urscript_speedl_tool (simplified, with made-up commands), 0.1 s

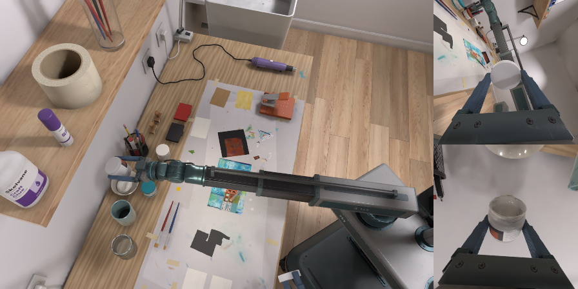R -365 1079 493, -97 17 15, -15 -1 -99, 66. L 230 1036 111, -26 0 97, 25 -97 6, 66. Camera 1252, 1 88 48, 100 -1 0

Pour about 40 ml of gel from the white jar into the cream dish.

right: speedl(in_tool([0.217, 0.002, 0.064, 0.01, 0.96, 0.00]), a=5)
right: rq_move(76)
left: speedl(in_tool([0.000, 0.000, 0.000, 0.00, 0.00, 0.00]), a=5)
left: rq_move(78)
